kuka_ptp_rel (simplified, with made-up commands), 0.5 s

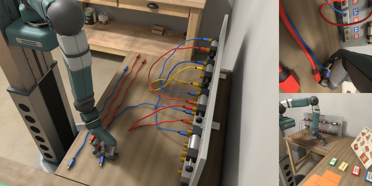R joints 39 75 114 -53 -51, 406 -304 1, -7 -55 -83, 100 -1 -8, 6, tips 17 32 107, 18 62 107, 7 44 74. Torso joints 862. Base. Camera 694 -741 874, -21 67 -71, 95 30 0

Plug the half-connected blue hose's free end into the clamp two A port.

PTP_REL {A1 0.01, A2 -0.11, A3 0.10, A4 0.10, A5 0.03}
GRIP(5.4)
SET_thumb({thumb_x -0.7, thumb_y -2.1, thumb_z -0.7})
SET_index({index_x -0.3, index_y -2.7, index_z -0.7})
